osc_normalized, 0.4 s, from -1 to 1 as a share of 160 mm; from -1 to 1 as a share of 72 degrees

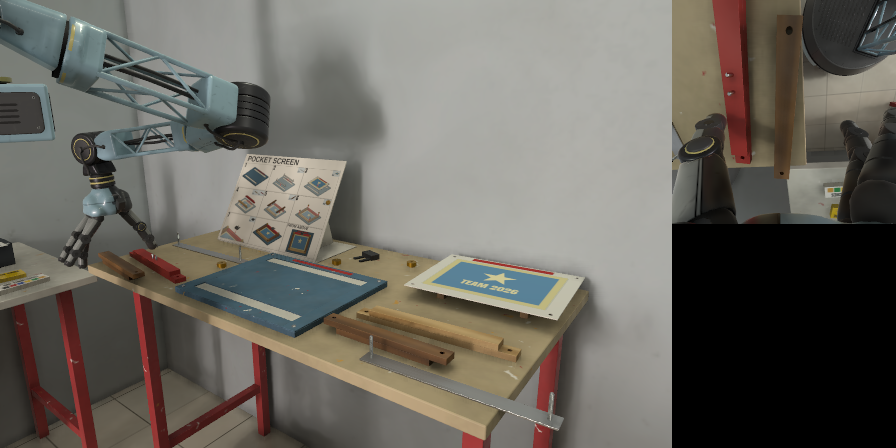R 280 429 54, 6 -4 -100, -97 -22 -5, 152, tips 0 -92 176, 30 125 157, 0 90 178, -30 124 157. Camera 168 -948 433, 48 84 -25, 86 -50 -2

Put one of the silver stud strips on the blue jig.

[0.106, 0.008, 0.183, 0.022, -0.003, 0.007, -0.74, 0.000, 0.085, 0.001, 0.000, 0.000, 0.000, 0.000, -0.086, 0.000, 0.000, 0.000, 0.000]
